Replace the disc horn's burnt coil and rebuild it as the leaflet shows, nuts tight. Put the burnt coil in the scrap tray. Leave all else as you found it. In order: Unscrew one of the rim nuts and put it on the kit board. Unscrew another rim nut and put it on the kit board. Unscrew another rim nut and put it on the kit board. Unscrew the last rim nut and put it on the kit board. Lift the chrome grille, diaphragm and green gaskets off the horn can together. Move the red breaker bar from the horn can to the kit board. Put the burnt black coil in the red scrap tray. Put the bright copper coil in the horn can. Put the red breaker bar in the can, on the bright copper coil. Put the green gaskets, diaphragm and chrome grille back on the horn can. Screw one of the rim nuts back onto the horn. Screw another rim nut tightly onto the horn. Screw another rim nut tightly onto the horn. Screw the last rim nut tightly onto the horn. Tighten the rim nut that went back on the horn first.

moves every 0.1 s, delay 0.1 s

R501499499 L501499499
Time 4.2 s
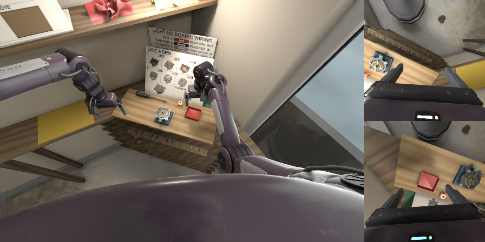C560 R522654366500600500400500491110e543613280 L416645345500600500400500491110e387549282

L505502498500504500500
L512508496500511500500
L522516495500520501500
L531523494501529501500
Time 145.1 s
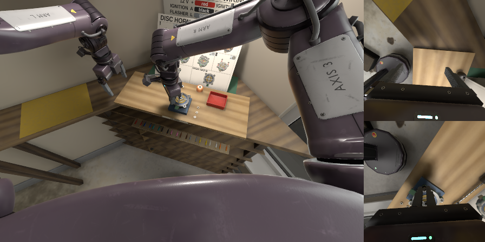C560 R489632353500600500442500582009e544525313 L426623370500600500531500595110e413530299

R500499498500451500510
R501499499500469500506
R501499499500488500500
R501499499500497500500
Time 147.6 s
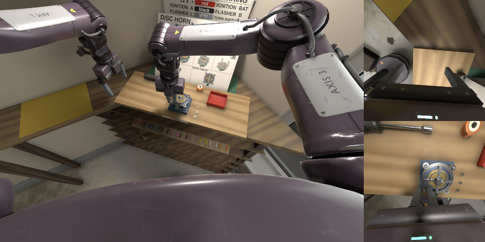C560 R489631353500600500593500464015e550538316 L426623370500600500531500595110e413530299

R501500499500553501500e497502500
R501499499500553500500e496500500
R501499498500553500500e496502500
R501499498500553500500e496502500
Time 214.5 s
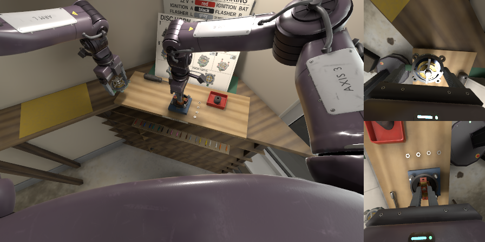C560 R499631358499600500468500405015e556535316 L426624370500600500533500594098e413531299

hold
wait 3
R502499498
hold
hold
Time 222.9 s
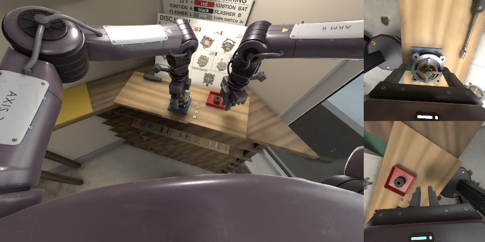C560 R547626341500600500528500404018e601527298 L497630356500600500532500595098e445537307

L499503499
hold
hold
hold
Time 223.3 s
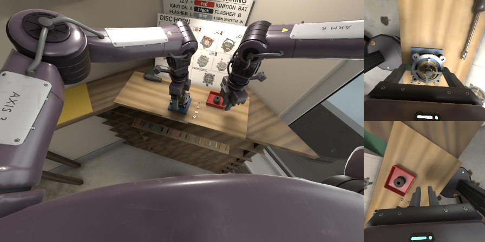C560 R547626341500600500528500404018e601527298 L497631356500600500532500595098e445538307

hold
L499502498
L499505498
L499506498
L499506499
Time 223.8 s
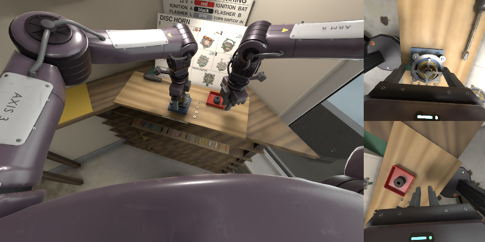C560 R547626341500600500528500404018e601527298 L497633356500600500532500595098e446538307

hold
L499500498
hold
hold
L499500498500500500512
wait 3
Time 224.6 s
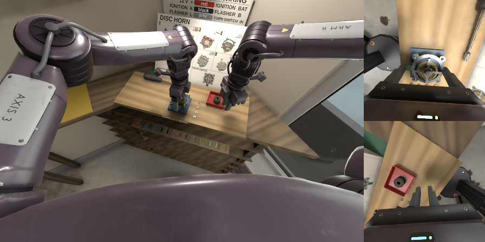C560 R547626341500600500528500404018e601527298 L497634356500600500532500595098e446539307

hold
hold
L499499499
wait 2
L499491499e503493499
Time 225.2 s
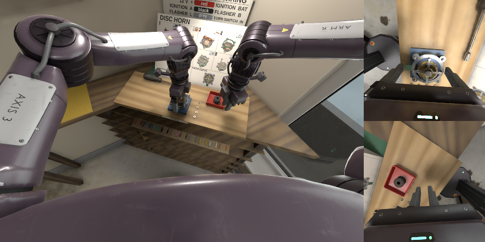C560 R547626341500600500528500404018e601527298 L497634356500600500532500595110e446540307

L499482499
L497477498
R498499499500499500500 L493476499
R493501503500494500500 L483480502
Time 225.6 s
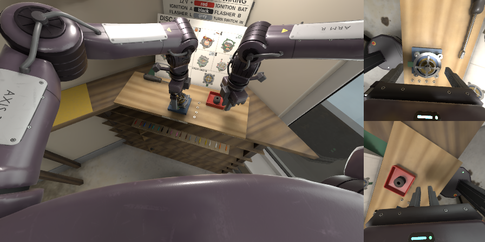C560 R547626341499600500528500404018e601528298 L497627356500600500532500595110e445535307

R487503508500487500500 L471488504
R477505515500478499500 L459494507
R468507521500470499500 L450498508
R464508524500466500500 L447500509
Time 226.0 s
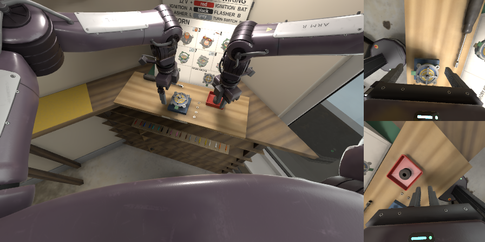C560 R538629348500600500557500418018e590527305 L480622359500600500532500595110e432531305

R465509524501465500500 L448500509
R469508521501468501500 L449499508e478497494
R474508517501472501500e468511513 L449498508e480497493
R482510512501478500500 L449498508e482500494
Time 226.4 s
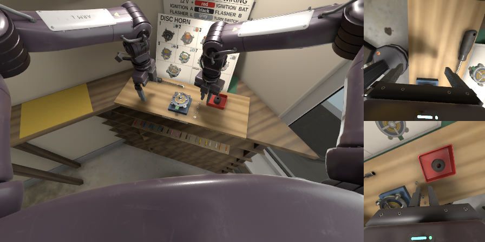C560 R525632358500600500589500455018e575529312 L458622364500600500532500595110e421530302

R489511507501484500500 L450499508e485502495
R495510503500491500500 L451499509e489502496
R499508500 L454499508
R501504499 L461499506
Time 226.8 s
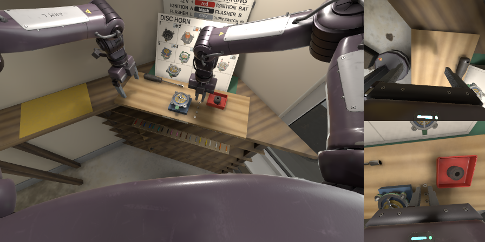C560 R522637360500600500595500469018e570532314 L437622368500600500532500595110e414530299

R501501498 L469499504
L479499503
L487499501
L494500499
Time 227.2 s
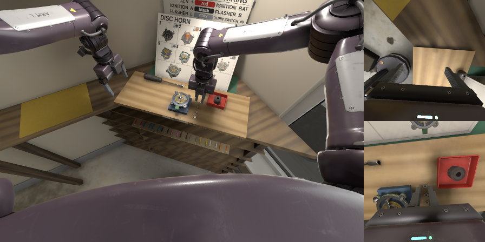C560 R522637360500600500595500469018e570532314 L427622370500600500532500595110e412530299

hold
hold
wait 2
L501499499
R502500499 L502499499
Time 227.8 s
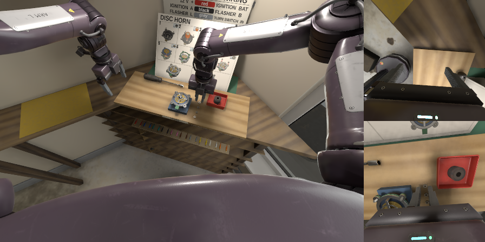C560 R522637360500600500595500469018e570532314 L425622370500600500532500595110e412531298

L502499498
L502499498
R501499498
hold
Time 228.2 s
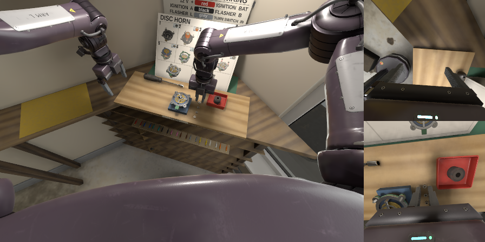C560 R522638360500600500595500469018e571532314 L426622371500600500532500595110e412531299

hold
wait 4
R500505499500507500500
R500511500501513500500
R501512500501509500500
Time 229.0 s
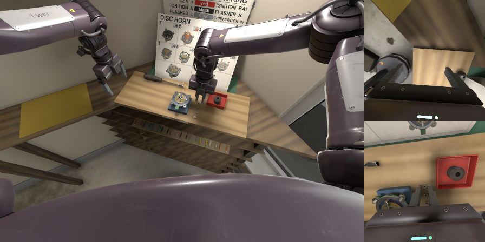C560 R522639360500600500592500462018e571534315 L426622371500600500532500595110e412531299

R501510499500503500500
hold
R500501498
R500499499500500501482
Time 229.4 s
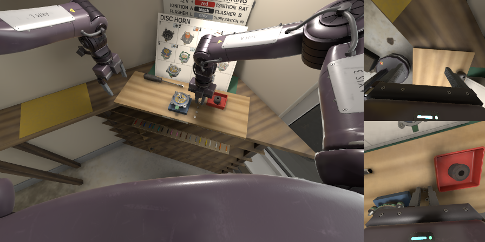C560 R522643360500600500590500457018e570536315 L426622370500600500532500595110e412531298

hold
hold
R501500498
hold
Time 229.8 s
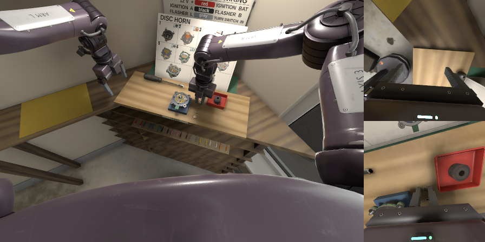C560 R522643360499600500590501457009e571536315 L426622371500600500532500595110e412531299

hold
hold
hold
R500493499500498500500
R500485499500493500500
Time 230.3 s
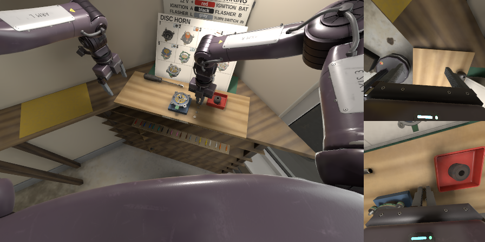C560 R522642360499600500591500458009e571536315 L426622371500600500532500595110e412531299

R501479499501476500500e501490498
R501477498501459500500e499488498
R501476498500452499500e498489498
R500477499500451499500e496487497
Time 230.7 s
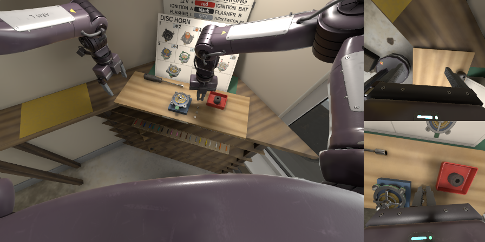C560 R522633360500600500600500509009e572530313 L426622371500600500532500595110e412531299

R498479497500450500500e496487497
R495482495500450500500e495490498
R492486493500450500500
R489490491500450500500e491494500
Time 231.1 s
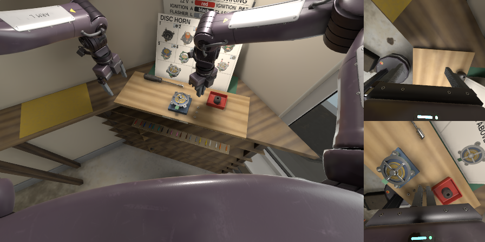C560 R520625359500600500566500575009e571524311 L426622371500600500532500595110e412531299

R485494489500450500500e489496501
R482497487500450500500
R482499486500450500500
R481499486500450500500e486498501
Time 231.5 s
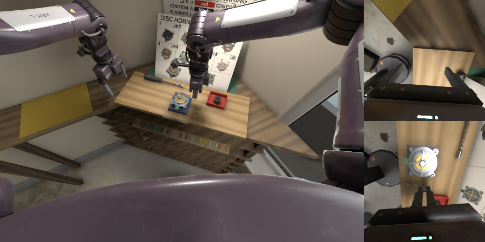C560 R514624355500600500505500600009e568521311 L426622371500600500532500595110e412531299

R481500486500451500500
R483500487500453500500
R486501489500460500500
R490502492500470500500
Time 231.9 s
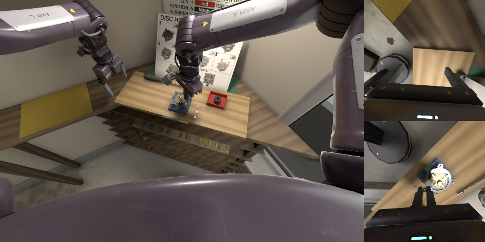C560 R505624349500600500433500574009e560517310 L426622371500600500532500595110e413531299

R495505495500483501500
R500507498
R502505499
hold
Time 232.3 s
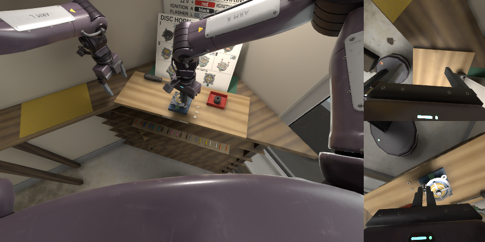C560 R504626348499600500422500563009e559518311 L426622371500600500532500595110e413531299

hold
hold
hold
hold
hold
